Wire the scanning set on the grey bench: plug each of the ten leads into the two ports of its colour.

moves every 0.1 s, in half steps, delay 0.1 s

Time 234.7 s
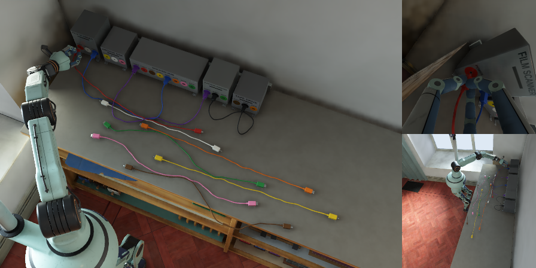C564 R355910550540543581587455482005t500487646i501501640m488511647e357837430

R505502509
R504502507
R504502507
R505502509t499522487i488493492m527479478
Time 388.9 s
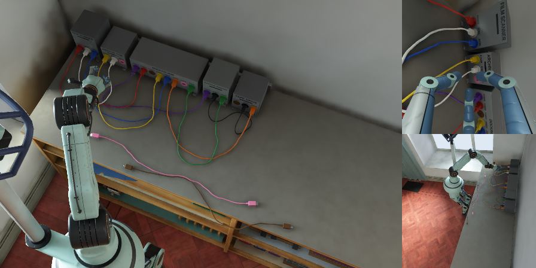C564 R390898508499554584573443538033t500475647i521512646m479512647e401794409

R520504437493464501500
R520504437492464499500
R520504437492464499500
R522504435493462501500
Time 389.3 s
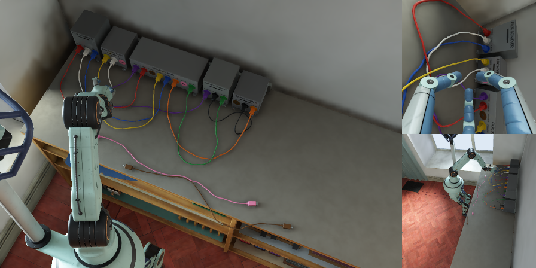C564 R393899494478559578561446558033t500475647i521512646m479512647e411787404

R522504435491462502500
R520504437491462502500
R520502437493462501500
R520504437493462501500
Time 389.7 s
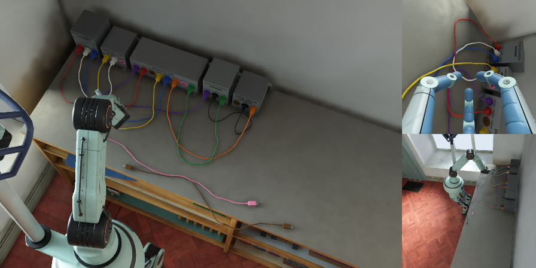C564 R396899480457562565543450576033t500475647i521512646m479512647e420783400

R519504438491462502500
R519504438491462502500
R520504437493462501500
R520506437493462501500
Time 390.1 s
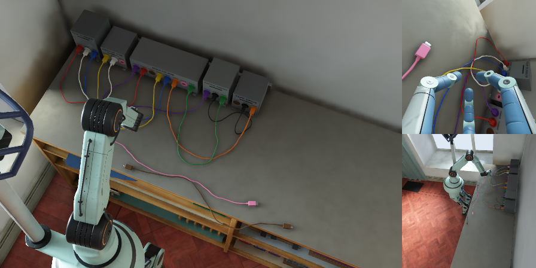C564 R399900465441565547521455587033t500475647i521512646m479512647e428782398

R517508439493462501500
R513516440493462501500
R507526445493462501500
R494540461493468501500
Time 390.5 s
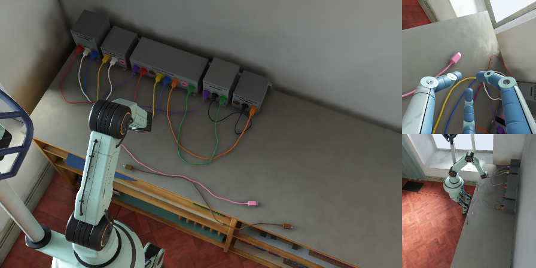C564 R402902451430566526496460591033t500475647i521512646m479512647e434783397

R487550477494474499500
R484544490496484501500
R489528499
R493512501
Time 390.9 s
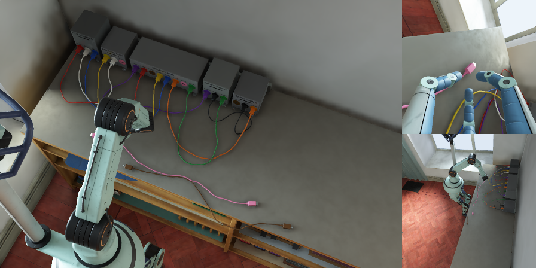C564 R399911446426567512482463591033t500475647i521512646m479512647e435790403

hold
hold
hold
R481502505500500497500
R461504509500502497500
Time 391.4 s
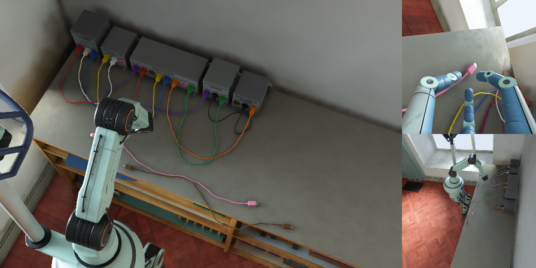C564 R399912446426567512482463591033t500475647i521512646m479512647e435791404

R451510510500502497500
R458516509500502497500
R471520506
R484524503500502500500
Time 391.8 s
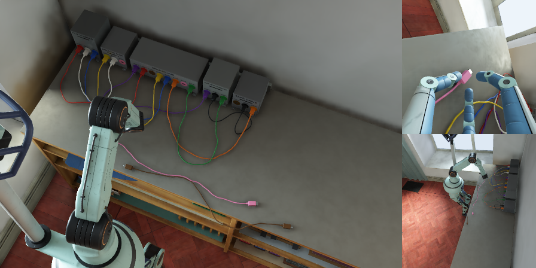C564 R390915448428568513482463591033t500475647i521512646m479512647e429792406

R493522501
R498514501
R500508500
Rt500511500i490495500m510494500
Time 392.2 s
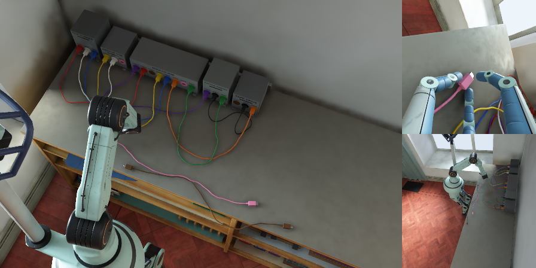C564 R388918448428568514483463591032t500477646i521512646m479512647e428795408

Rt500510501
Rt500502500i497498499m503498499
R501502502t500508495i488493492m513490491
Rt500517489i478487483m525483481
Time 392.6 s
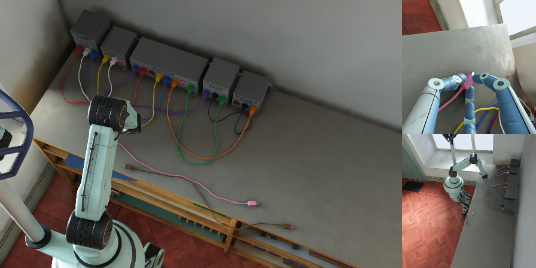C564 R388919448428568514483463591017t500485647i513508646m485511648e428795408

Rt500524485i473484478m530480475
Rt500518489i487493492m522482483
Ri493496497
Ri496498500m523482482
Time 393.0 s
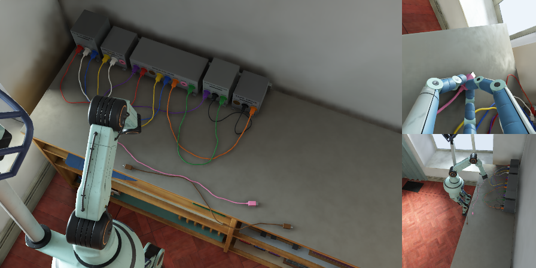C564 R388919448428568514483463591005t500486645i501501636m487510645e428795409

Rt500521487i493496497m526480478
Rt500523485i491495495m529478475
R500498500t500525484i489494494m530477473
R500490500i490494494m529476472
R500474500500504500500t500520487i496498499m524478479
R500458503500510500500t499517490i500500502m520480483
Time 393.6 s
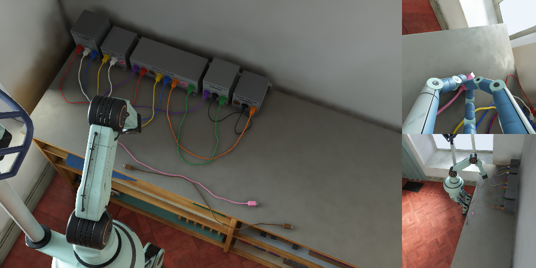C564 R388918448428568514483463591005t500486645i501500637m487510645e428795408

R500448510502518499500
R502450519503528500500t499518489m520479482
R504458530503534503500
R508468540503536503500
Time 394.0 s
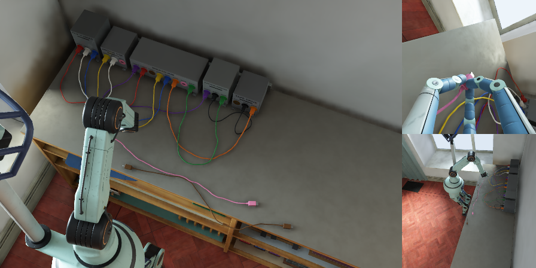C564 R388908451431568524495462593007t500486645i502501639m487509646e427786402

R508480548503536503500
R509488552504536502500
R509492555503536500500t499520488i495498498m522477480
R509496555503536500500t499522486i492496496m525476477
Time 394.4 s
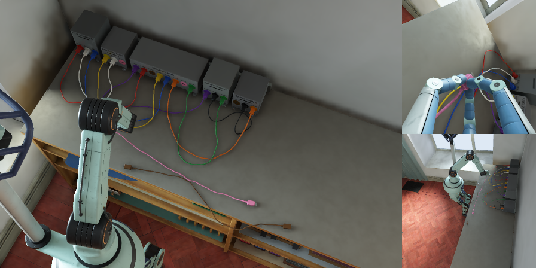C564 R390903461439567543520461590007t500486645i503502640m487509646e425782399

R509498555504538502500t499525483i490495493m528474473
R509498555504538502500t499526482i489494492m529474471
R508498553504536502500t499526482m529473471
R508498553503536500500t499526482
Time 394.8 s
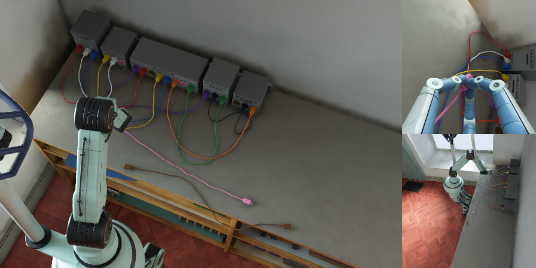C564 R393903474452565559544460580006t500486644i502502640m487509645e421783400

R509498555503538500500
R509498555504538502500t499526482i490495493m529473470
R506498555504536502500
R506498555504536502500
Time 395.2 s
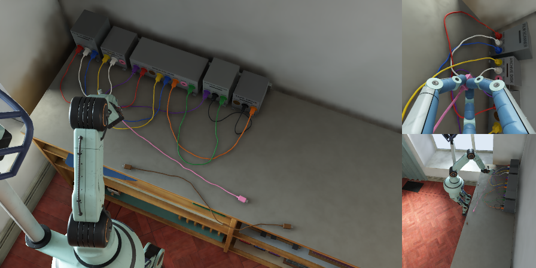C564 R395902486469563571564459564006t500486644i502502640m487509645e417785403

R506496555503538500500
R507496556503538500500t499526482i491495494m529472470
R507498556504536502500
R507498556504536502500
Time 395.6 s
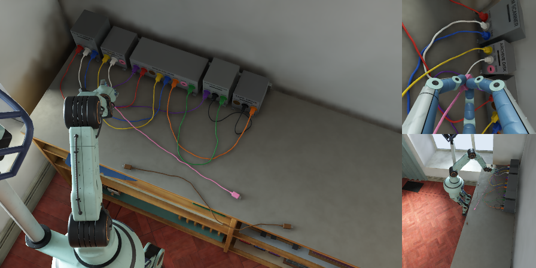C564 R397902498489562578580458544006t500486644i502502640m487509645e410788405

R507500556503538500500t499526483i492496495m528472470
R507502556503538500500t499525483
R507506556504536502500t499526482
R510512556504536502500
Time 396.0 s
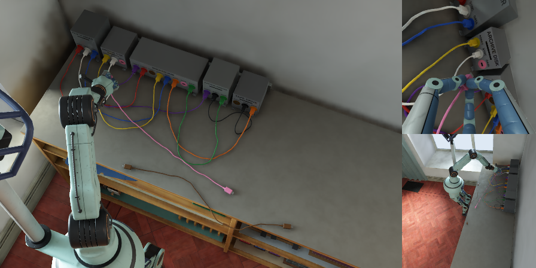C564 R400902510510560579589458520006t500486644i502502640m487509645e405795410

R513520554503534500500t499526482m528471470
R512528549503526500500t499525483i493497496
R512528542503516500500t499525483m527471471
R510522528t499525482
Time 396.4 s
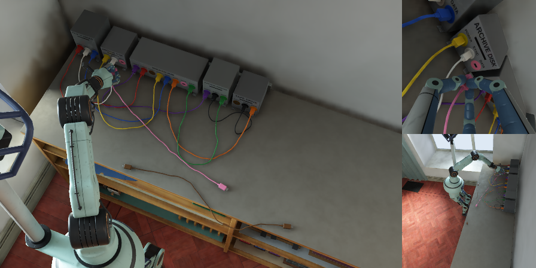C564 R403906522528559576591459498006t500486644i502502640m486509645e400807416

R507512512t499524484i497499498m525472473
Rt498518489i503502503m519476482
Rt498519489m520476481
Rt498520488m522475479
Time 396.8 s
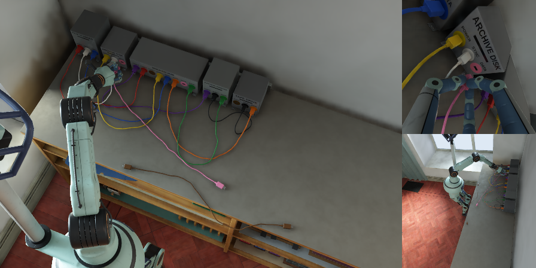C564 R405909526530559575591459495007t500486644i503502640m486509645e400812418

Rt498520488i499500500
R502500506t498520488i498499499
R504502515t498520488i498499498
R505504519501502502500t498520488
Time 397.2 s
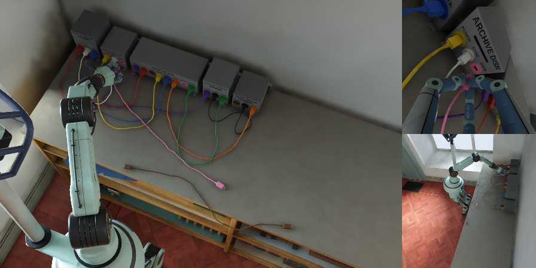C564 R405909526530558575591459495009t500486644i505503642m487509645e400812418

R505502519t498520488
R507500518t498520488i499499499
R506502513t498520488
R505502509t498520488
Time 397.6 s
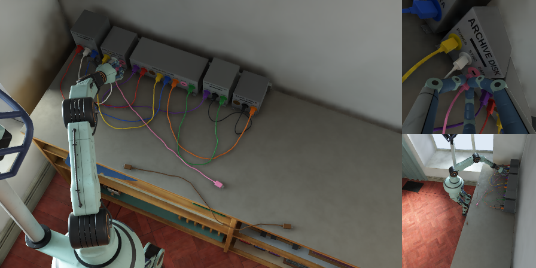C564 R406910530530558575591460494008t500486644i505503641m487509645e400815419

R505504506t498520488
R505504503t498520488
R506504501t498520488
R504502502t498520488
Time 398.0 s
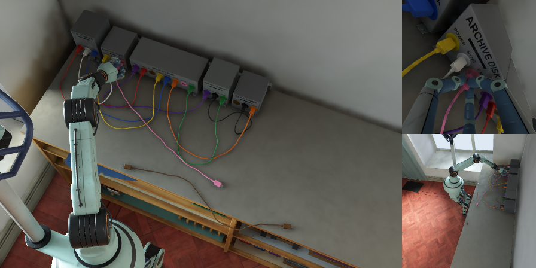C564 R407910531530558575591460494008t500486644i505503641m487509645e401817420

R498498504t498520488
R497498505t498516491i498498498m518479484
R498500504t499519489i488493491m523478480
R503500503t498519489i495497496m521477481
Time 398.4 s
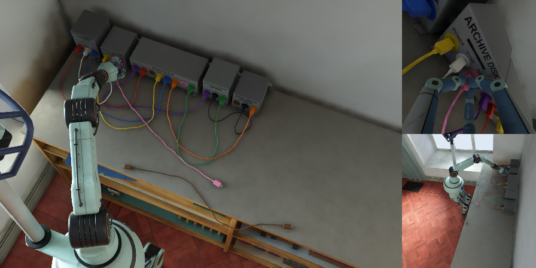C564 R407910532530558575591460494008t500486644i504502641m487509645e401818420

Rt498520488i494497496m523476479
Rt498523486i491496494m526475476
Rt498525484i488494491m528474472
Rt498526483i487493490m529473471
R501500504t498526483
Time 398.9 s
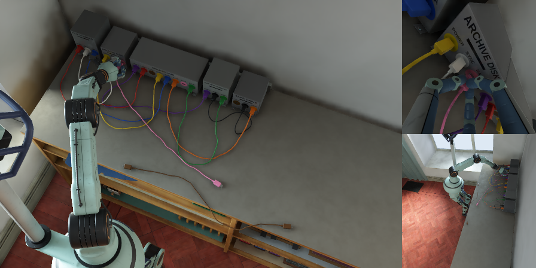C564 R407910532530558575591460494006t500486644i502501639m487509645e401818420

R502502509t498526483
R503502510t498526483m528474473
R506504513t498526482i489494492
R507504515t498526483m528475474
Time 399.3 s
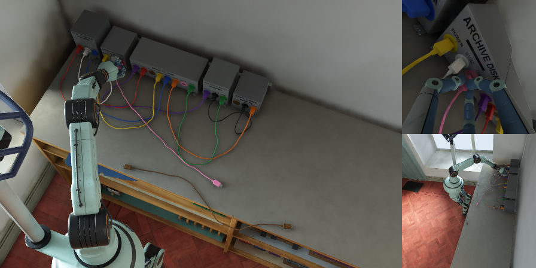C564 R407910533530558575591460494006t500486645i501501638m486508645e401818420

R507502518t498526483i490494493
R508502519t498525483
R509504521t500524485i485491487m532482474
R508504519
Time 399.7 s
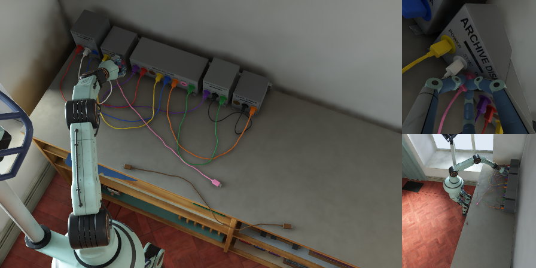C564 R408910534530559575591460494005t500486644i501500637m486508645e401820421

hold
hold
R504502507t500518490i489493492m525485483
R499500498t500506497i496498498m509494496
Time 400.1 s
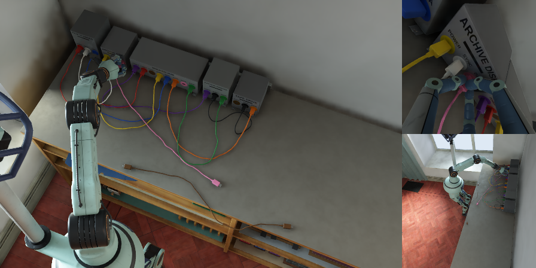C564 R408910534530559575591460495005t500486644i501500637m486509645e401820421

Rt500499500i501501500m499500500
R500498500t500498500i502501500m498500500
R497490497
R495478491500502500500
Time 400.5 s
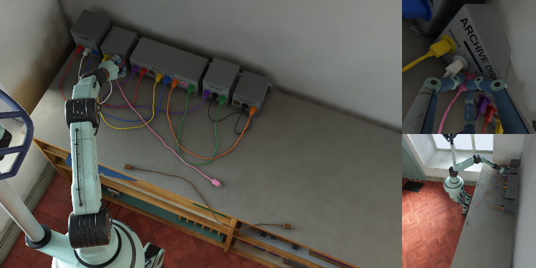C564 R408910534530558575591460494010t500483645i502501637m484510646e401818421

R490458472498504501500
R486446452498508501500t500498499i503502500m498501499
R504450429498516501500t500495501i510506505m497502500
R528468415498526501500t500494501i513508507m496502501
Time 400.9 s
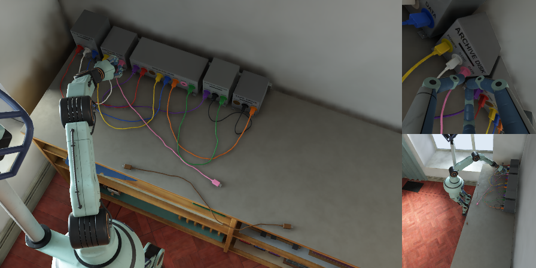C564 R406901526533559574591461490013t500482644i504502637m483510645e400809417

R551484411500532503500t500495502i513507507
R564498414500534503500i509505505m498501501
R568502415498536501500i506503503
R570504416497536503500
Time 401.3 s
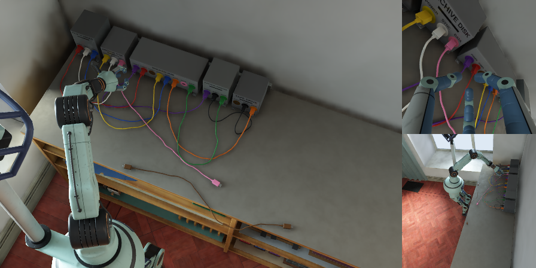C564 R417898507548559565588462470030t500476647i518511646m480512646e401797411

R570504416497536503500m499500500
R572504414498536501500i501501500
R570504416498536501500
R572504417497536503500
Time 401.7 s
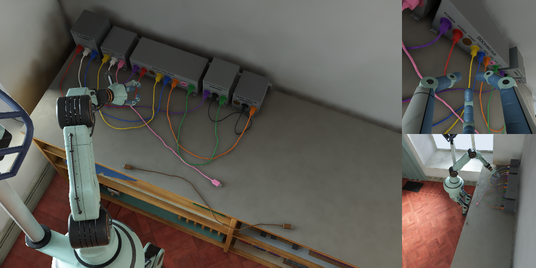C564 R433898489561561550578463449032t500476647i521512647m479512647e405791407

R570504416497536503500
R570504416498536501500
R570504419498536501500
R570504419498536501500
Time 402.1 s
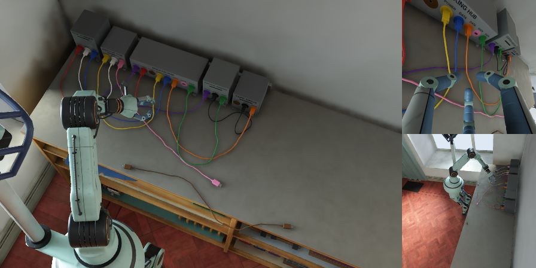C564 R448899470571562533563464431033t500476647i521512646m479512647e410786404

R572502417498536501500
R572502414497536503500
R570504416497536503500
R569504420498536501500
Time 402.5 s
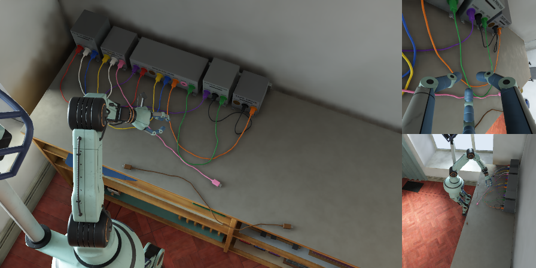C564 R463899451576564513544464418033t500476647i521512646m479512647e416784401

R571502420498536501500
R572502417498534501500
R570502419498534501500
R569502420498534501500
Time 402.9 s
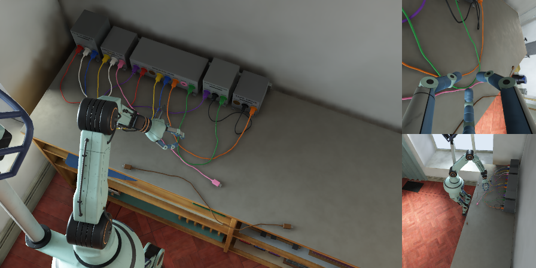C564 R479900433575565493522464409033t500476647i521512646m479512647e425782399

R570502419498534501500
R571504420498534501500
R571514420497534503500
R569526427500532503500
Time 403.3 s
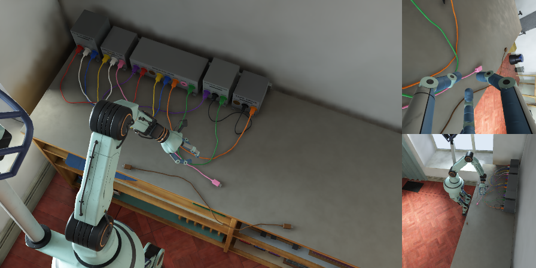C564 R494901415570566473499464407033t500476647i521512646m479512647e435781396

R559540443498526501500
R544550459498518501500
R525540480500508500500
R514526491500504500500
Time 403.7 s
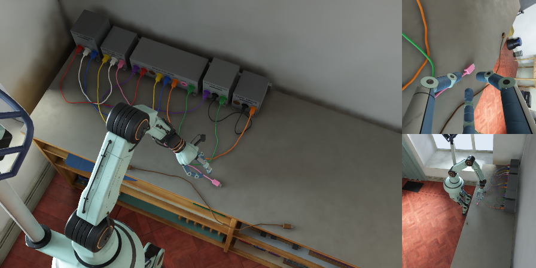C564 R505910403563567461483463409033t500476647i521512646m479512647e446788396

R504512499
hold
hold
hold
R515502487
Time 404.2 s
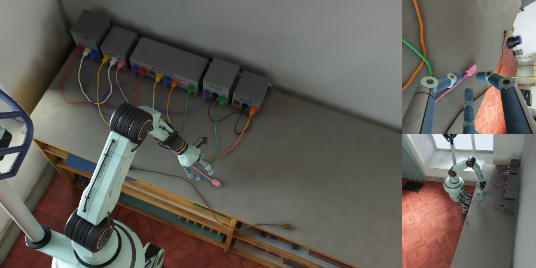C564 R506912403563567460482463409033t500476647i521512646m479512647e448791398

R532504473500502500500
R538512471
R532518476500502497500
R523522484
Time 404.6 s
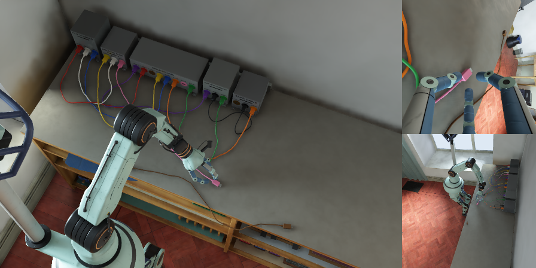C564 R511913398562567460482463409033t500476647i521512646m479512647e452791396

R511524491
R505522496
R502516499
hold
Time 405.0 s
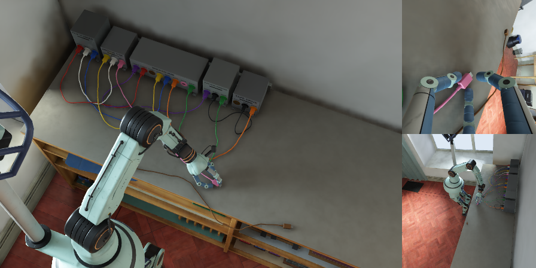C564 R514918396563566459481463409033t500476647i521512646m479512647e455796397

hold
Rt500510500i490494500m509494500
hold
Rt500503500i497498499m502498499
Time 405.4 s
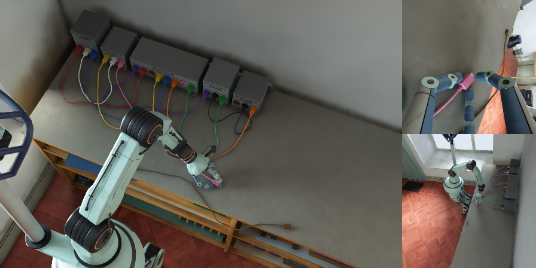C564 R514919396563566460481463409027t500480646i519511647m481512647e456796397

Rt500507496i490494494m510493494
Rt500514491i482490487m520486486
Rt500516491i482489487m521486486
R500500500t500510495i496497497m512488492
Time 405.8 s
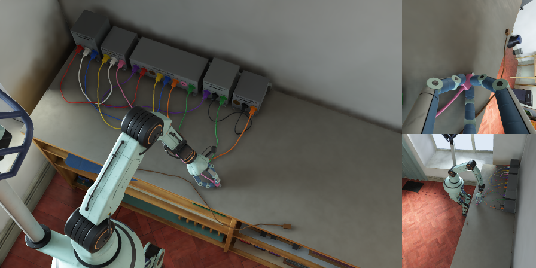C564 R515919396563566460481463409009t500485645i506503641m488511645e456796398

Rt500512494i496498498m516485489
Rt500516492i493496497m519483486
Rt500517490i491495495m521482483
Rt500518490m522481483
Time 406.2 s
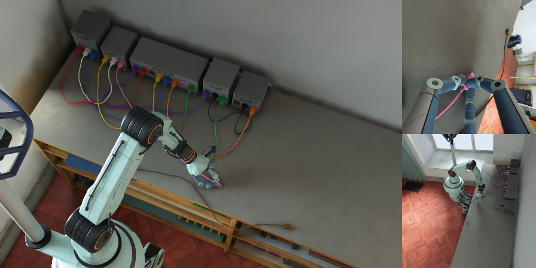C564 R514919396563566460481463409007t500486645i503502639m487510645e456796398

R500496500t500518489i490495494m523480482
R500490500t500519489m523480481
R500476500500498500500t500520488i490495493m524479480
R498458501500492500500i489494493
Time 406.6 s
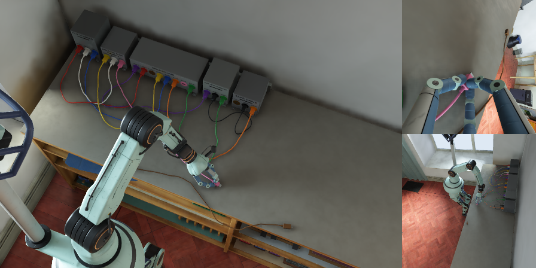C564 R514918396563566460481463409007t500486645i503502640m487510645e455795397

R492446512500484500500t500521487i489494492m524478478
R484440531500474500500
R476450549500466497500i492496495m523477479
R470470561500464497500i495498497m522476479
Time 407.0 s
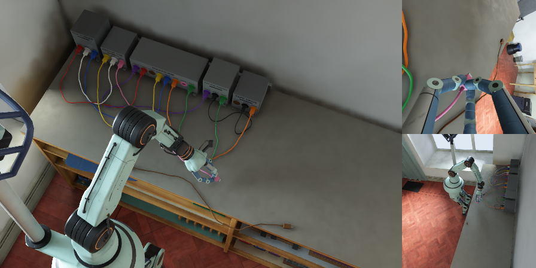C564 R513907399568566468492463407004t500486645i499500638m489511645e450786392

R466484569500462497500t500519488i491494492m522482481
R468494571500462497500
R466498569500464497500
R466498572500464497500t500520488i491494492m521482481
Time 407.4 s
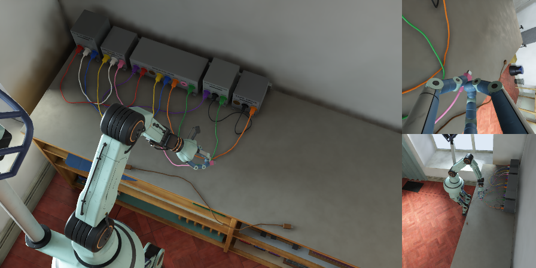C564 R507903414575565487516463408001t500489643i496499635m495509642e443782393

R466498572502462499500t500522487i488492490m523480478
R468500568502462499500t500497504i514507512m494496504
R468498568500462497500t500491505i521511518m488500507
R468498571500462497500t500503499i510505511m501492499
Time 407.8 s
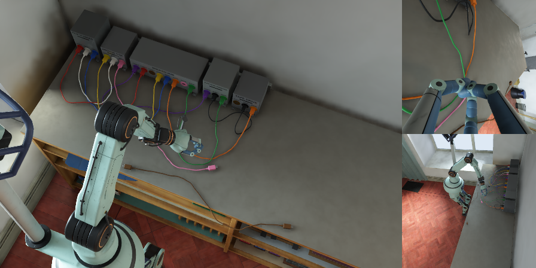C564 R499902430577563509540463416001t500494642i488494629m502506640e438782395

R476498556502470499500t500500501i517509511m496499502
R487500529t500502500m497498501
hold
Rt500500499m499498500
